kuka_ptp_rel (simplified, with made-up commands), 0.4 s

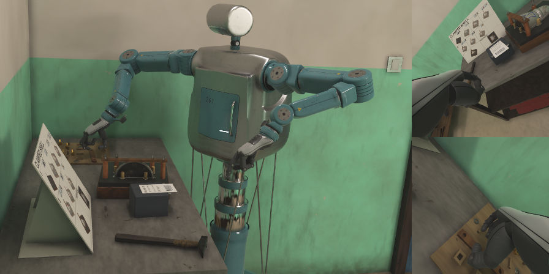R joints 80 79 -110 118 26 -56 94, 420 -411 889, 0 0 -100, 90 -44 0, 19, tips 16 23 106, 17 70 107, 6 44 75. L joints 33 97 -49 131 60 -37 33, 379 359 988, 0 0 -100, -95 30 0, 0, tips 33 -78 95, 29 -110 121, 5 -40 64. Torso joints 360. Base. Camera 1661 1331 1535, -72 -65 -26, -68 73 6

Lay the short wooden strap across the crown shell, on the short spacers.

R: PTP_REL {A1 1.15, A2 -1.04, A3 -5.29, A4 -3.32, A5 -2.76, A6 2.25, A7 5.58}
R: GRIP(18.8)
L: PTP_REL {A1 0.05, A2 0.20, A3 0.02, A4 0.18, A5 0.03, A6 0.04, A7 0.10}
